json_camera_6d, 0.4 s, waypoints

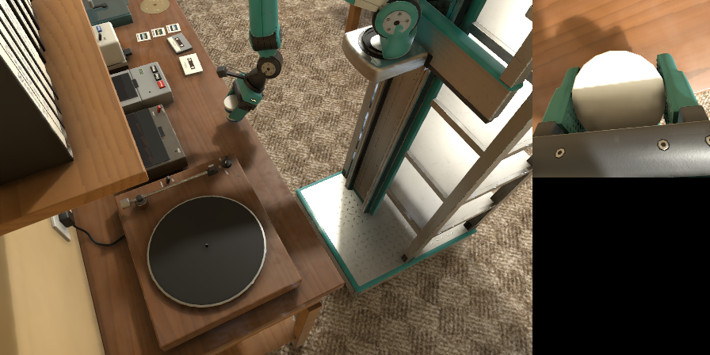R -101 -214 1188, -59 56 58, -26 -81 52, 59. Camera 1752, 0 -54 -84
{"arm": {"position": [-0.101, -0.214, 1.188], "rotation": [-0.762, -0.162, -0.627, -0.257, -0.813, 0.522], "gripper": 0.059}}

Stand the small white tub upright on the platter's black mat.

{"arm": {"position": [-0.110, -0.233, 1.099], "rotation": [-0.736, -0.097, -0.670, -0.357, -0.786, 0.505], "gripper": 0.049}}
